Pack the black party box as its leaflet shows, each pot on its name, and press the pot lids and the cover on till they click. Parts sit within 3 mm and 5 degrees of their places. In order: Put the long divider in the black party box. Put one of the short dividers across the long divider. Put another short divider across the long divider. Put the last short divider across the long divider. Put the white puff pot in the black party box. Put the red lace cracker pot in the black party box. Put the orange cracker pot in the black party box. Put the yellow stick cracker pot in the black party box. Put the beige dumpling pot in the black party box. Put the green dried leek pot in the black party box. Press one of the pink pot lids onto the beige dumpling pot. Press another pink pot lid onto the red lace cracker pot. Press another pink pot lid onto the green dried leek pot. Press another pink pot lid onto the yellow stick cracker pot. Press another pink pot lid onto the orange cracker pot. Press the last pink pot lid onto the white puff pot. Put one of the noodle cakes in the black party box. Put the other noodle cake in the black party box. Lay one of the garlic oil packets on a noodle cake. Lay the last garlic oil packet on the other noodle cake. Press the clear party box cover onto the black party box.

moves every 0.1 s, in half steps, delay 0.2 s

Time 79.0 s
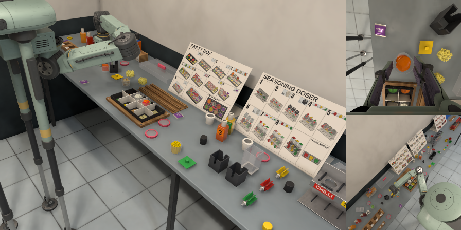C533 R417664632500600501569500572050e458609554

R587500425
R587502425
R587504425
R585512427e467514419
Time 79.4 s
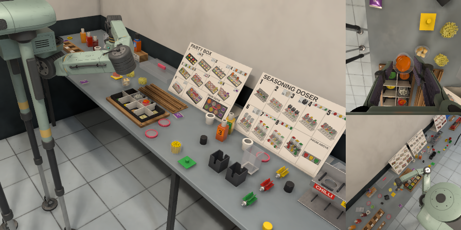C533 R435664616499600501569500572050e455615530

R576518435e464496431
R559524451e472500449
R535526469
R520522484
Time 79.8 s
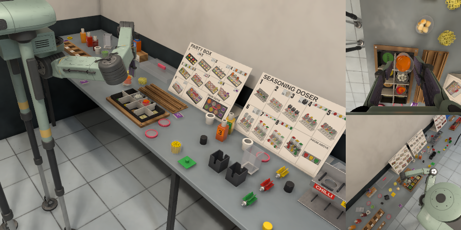C533 R452667602499600501570500572050e449618513

R509514493
R502508498
hold
hold
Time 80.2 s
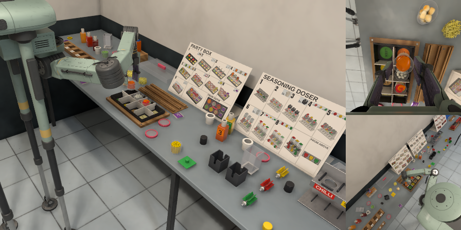C533 R455671598500600500569500572050e447620509

hold
R500520500
R500538500
R498550500
R500544502
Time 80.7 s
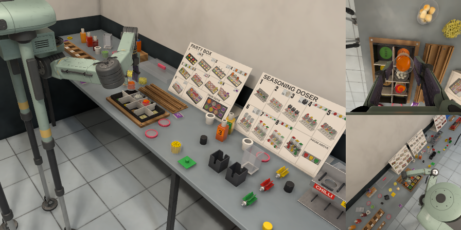C533 R455672599500600500569500572050e447621509

R500534500
R500522500
R500514500
R500512500
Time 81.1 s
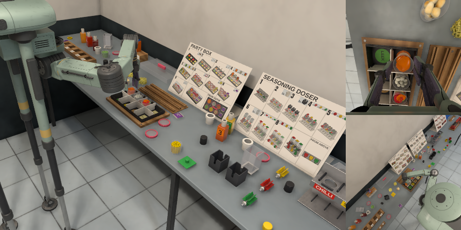C533 R455682599500600500569500572050e447625509

hold
hold
hold
R500500500500500500505
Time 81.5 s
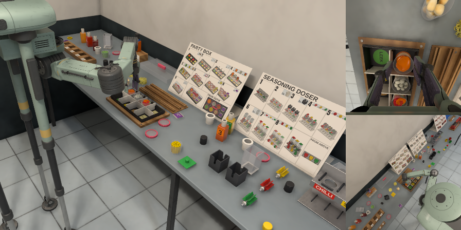C533 R455684599500600500569500572050e447627508

hold
hold
hold
hold
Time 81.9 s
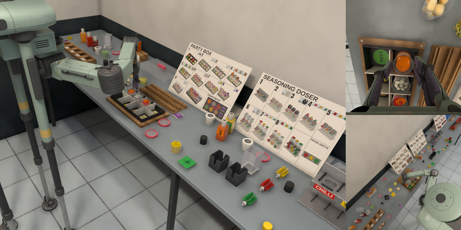C533 R455684599500600500569500572055e447627508

hold
R500478496
R505456488500502500507
R524452460500508500500
R540466429500512500500
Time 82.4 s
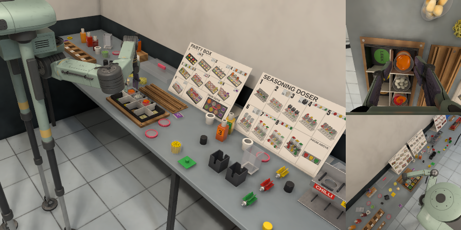C533 R455681598500600500569500572055e447626508

R552480408500516500500
R555492403500518500500
R557500399498520500500
R557502397498522500500
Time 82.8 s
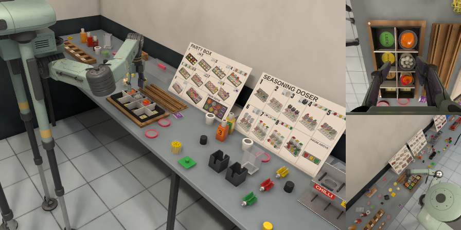C533 R464675583500600501576499565062e440624498

R557502399500522500500
R555500401500524500500
R555500399498524500500
R557500401498524498500
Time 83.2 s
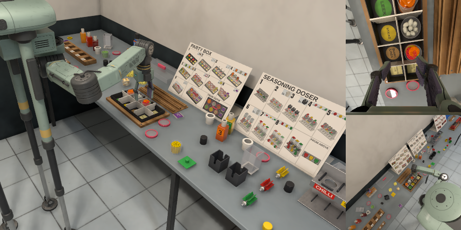C533 R476675562500600501585500552062e429626487

R557502399498524498500
R557502399498526500500
R557502401498526500500
R557500399498524500500
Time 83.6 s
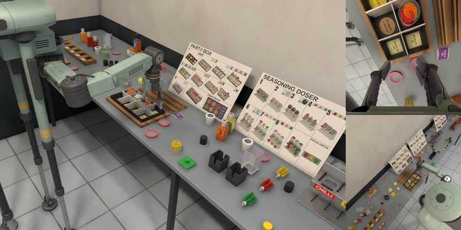C533 R488675541500600501593500537062e421626481

R557500399500522498500
R557500401500522498500
R557502399498522498500
R557500403498520498500
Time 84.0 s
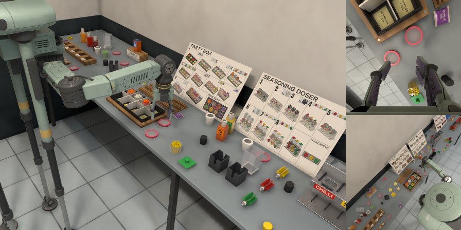C533 R500675520500600501598500520062e419626480

R554500409498516498500
R548500418498514500500
R538500435498510500500
R528500454498506498500
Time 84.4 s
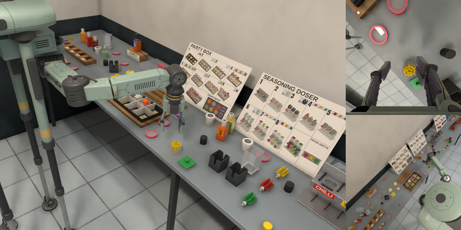C533 R511675500500600501600500506062e422626482

R516500479
hold
hold
R500500500
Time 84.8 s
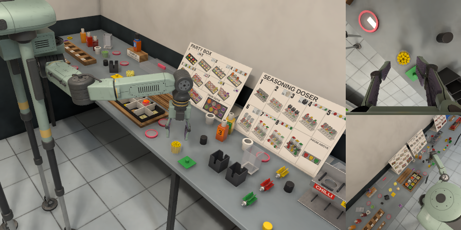C533 R516675491500600501600500502062e426626485

R500502500
R500514500500502500500
R500526502
R500536500
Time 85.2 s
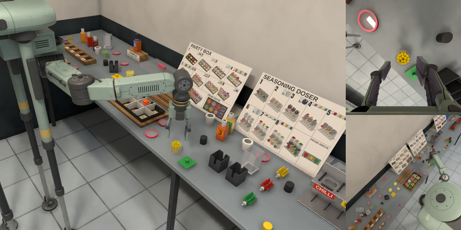C533 R516676491500600500600500502062e426626485

R500536500
R500530500
R500524500
R500514500
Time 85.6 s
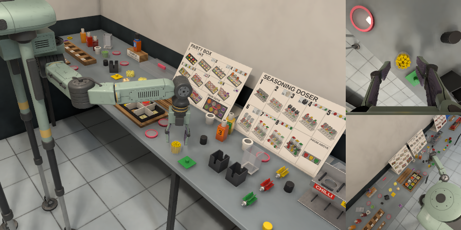C533 R516683491500600500600500502062e426629484

R500506500
hold
hold
R500500500500500500485
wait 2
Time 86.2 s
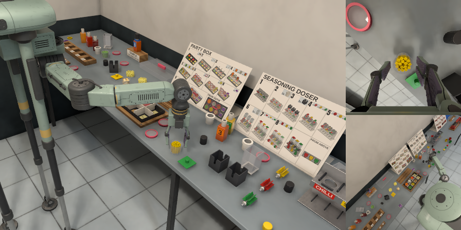C533 R516685491500600500600500502062e426631484

hold
hold
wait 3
R500478500
R500454500
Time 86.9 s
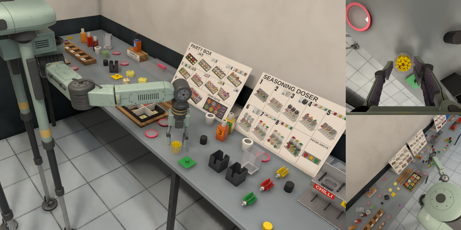C533 R516685491500600500600500502050e426631484

R498426502
R493416509
R475426536e488470495
R454450562500502500500
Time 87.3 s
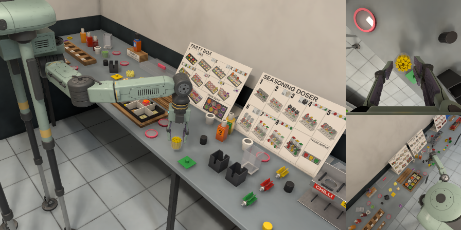C533 R516677491500600500600500502050e426627485

R441476577500504502500
R436488587500506502500
R434496590502506502500e467472485
R432498590502506502500e465466487
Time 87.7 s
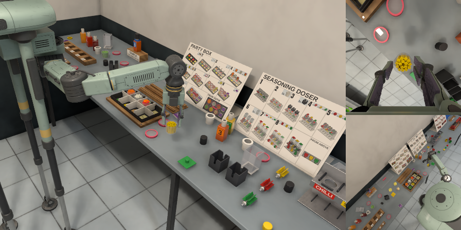C533 R508665502501600499600499500050e421622482

R432500588502506502500
R434500588502506502500
R434500588502506502500
R434498588502506500500
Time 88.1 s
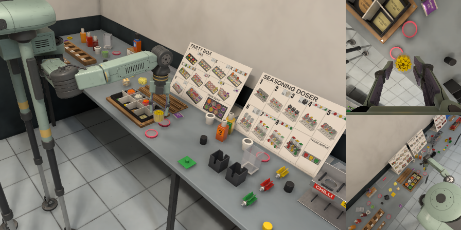C533 R494665521501600499600499496050e414616479

R434500588502506500500
R434500588502506502500
R434500590502506502500
R434500588502506502500
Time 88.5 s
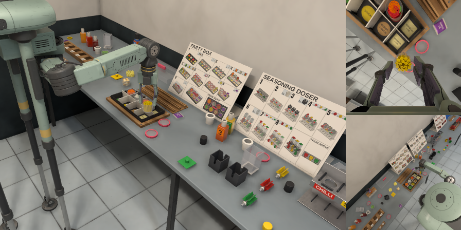C533 R480664539501600499600499492050e413614479

R434502588502506502500
R436506589e534498521
R438512585502504500500e540504526
R447518572502504500500
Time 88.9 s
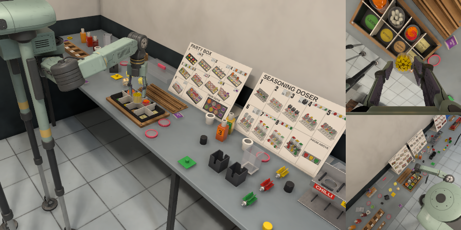C533 R466664557500600499599500488050e416610482

R461524553
R475526532
R488520517
R495514508500502500500
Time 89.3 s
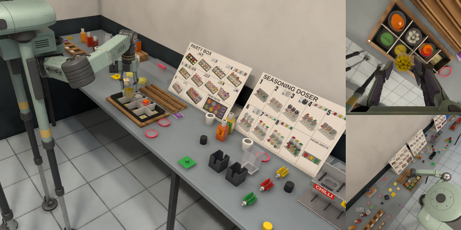C533 R455668572501600499599499485050e424610487

hold
R500502500
hold
hold
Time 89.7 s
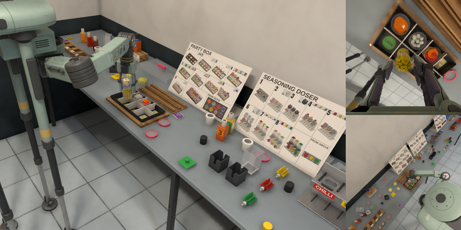C533 R454671574500600500599500484050e426611488

R500520500
R500540502
R500548502
R500544500
R498534500
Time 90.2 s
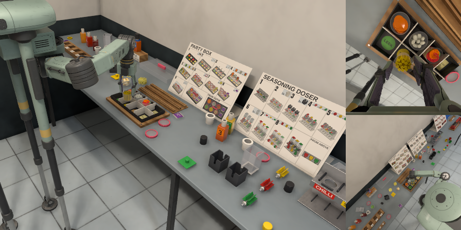C533 R454675574500600500599500484050e426612488

R500524500
R500514500
R500510500
R500506500
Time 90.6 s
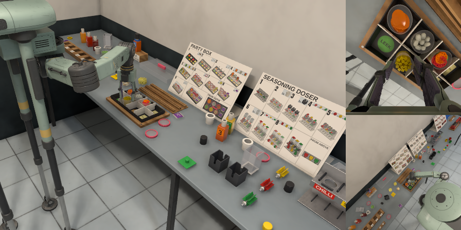C533 R454683574500600500599500484050e427616488

hold
R500500500
hold
R500500500500498500510
R500500500500498500505
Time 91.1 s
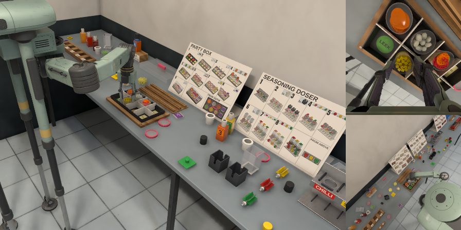C533 R454684574500600500599500484050e427616488

hold
hold
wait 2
R500478504
R497458512500500500507
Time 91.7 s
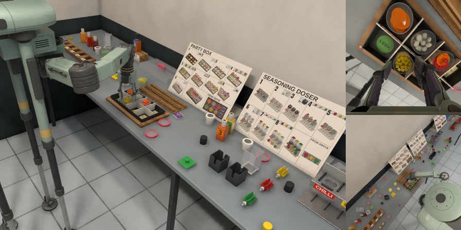C533 R454684574500600500599500485055e427616488

R492454541
R487466573
R485480599500500502500
R482492607
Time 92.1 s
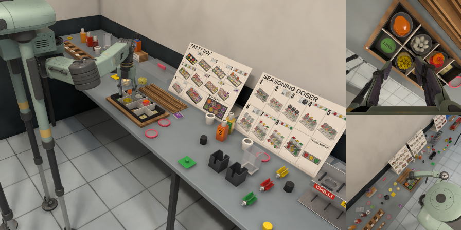C533 R453678578501600500599499485059e429613491

R480500611
R480502611
R482502609
R482500611
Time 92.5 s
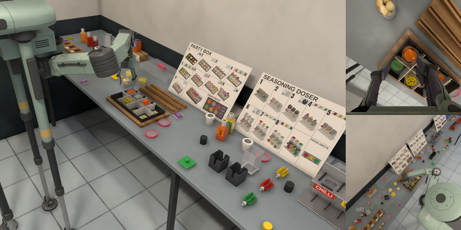C533 R449675600500600499599500485062e444608510

R483502601
R484502589
R488500571
R492500547
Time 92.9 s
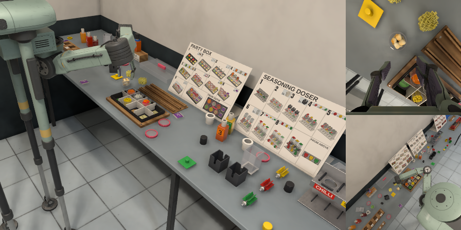C533 R445675622499600499599500485062e453606533

R496500524
R499500508
hold
hold
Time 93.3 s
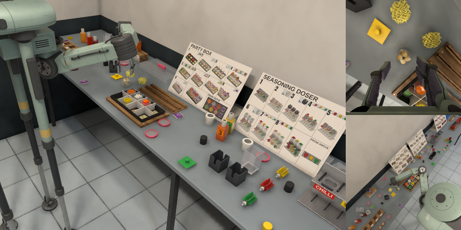C533 R443675633500600499599500485062e456606544

R502514500
R502528500
R502536500
R500536500
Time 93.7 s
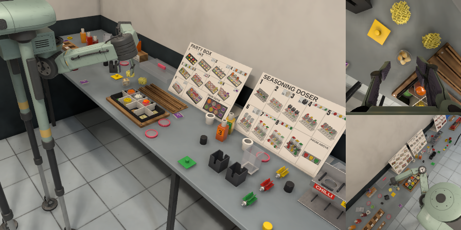C533 R443676633500600500599500485062e456606544

R500530500
R500524498
R500514498
hold
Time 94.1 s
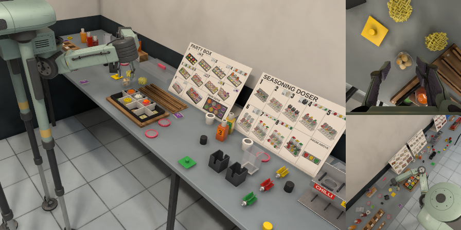C533 R444684633500600500599500485062e457609545

hold
R500500500
R500500500500500500485
hold
hold
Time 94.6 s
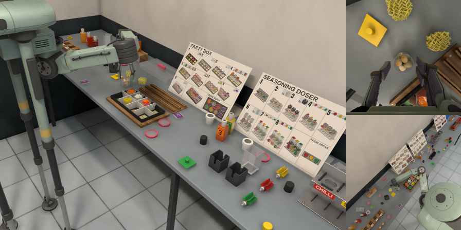C533 R444685633500600500599500485062e457610545

hold
hold
hold
hold
hold
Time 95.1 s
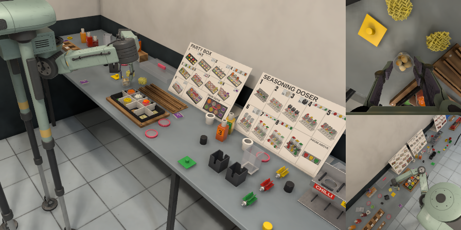C533 R444685633500600500599500485050e457610545

R500478500
R500452500
R502426498e491476489
R505416490e498500482
R522430460500500500500e494508453
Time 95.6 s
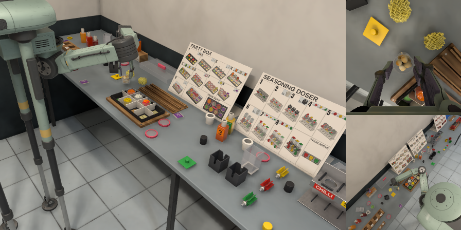C533 R444679633500600500599500485050e456608544

R537454427e485506422
R549478404
R549494402
R549502400
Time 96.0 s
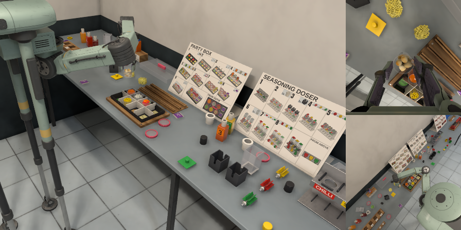C533 R449666623500600501599500485050e454608534

R549502400
R551502398e454504413
R549502400e451500423
R549502402
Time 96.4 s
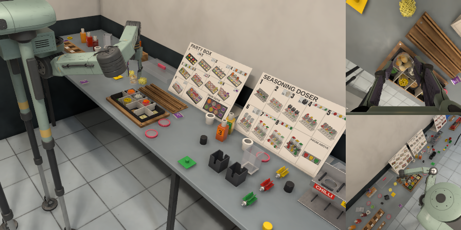C533 R459666602500600501599500485050e447611514

R549502404
R549502402
R549502398498502500500
R549500402
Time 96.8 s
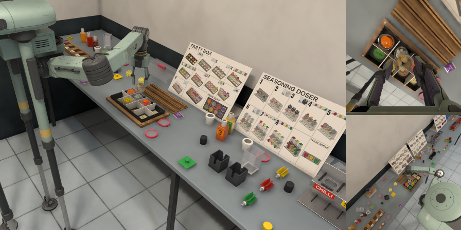C533 R470666581500600501599500485050e437613499

R551500402
R544502410
R539502419
R532500439
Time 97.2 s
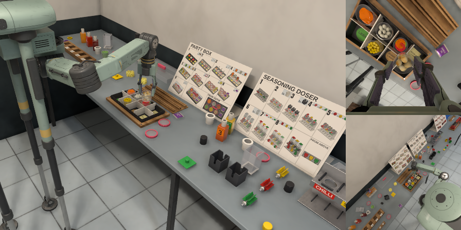C533 R480666560499600500599501484050e428616489

R522500458
R510500479
R505500492
hold
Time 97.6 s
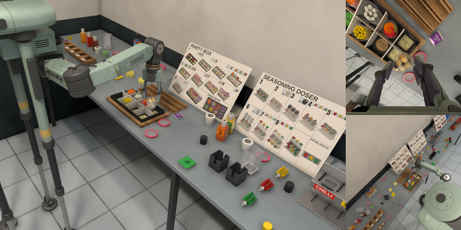C533 R486667549500600500599500484050e424618485

hold
hold
B500503498
B501509494
B503517490
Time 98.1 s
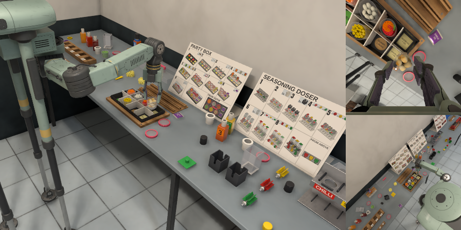C533 R486667548500600500599500484050e424618485

B504524487
B505529484
B505534480
B506537478
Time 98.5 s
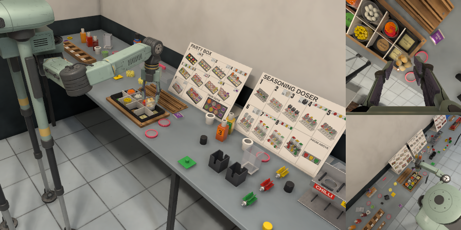C533 R484667550500600500598500482050e419618487

B507540476
B507542475
B507543475
B507541476
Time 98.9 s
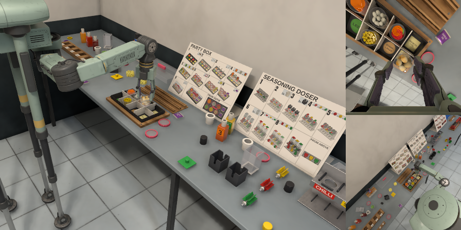C533 R477667553500600500597500476050e409618495

B507539477
B506535479
B505531482
B504527484
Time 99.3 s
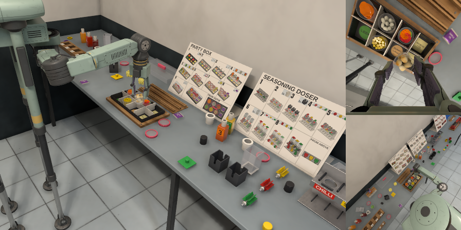C533 R470667558500600500595500469050e398618504

B503521488
B502514492
B501507496
hold
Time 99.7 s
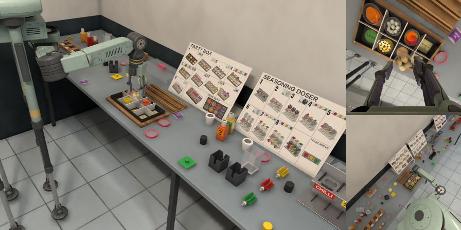C533 R466667561500600500594500465050e391618511

hold
R500516500
R500534500
R500550500
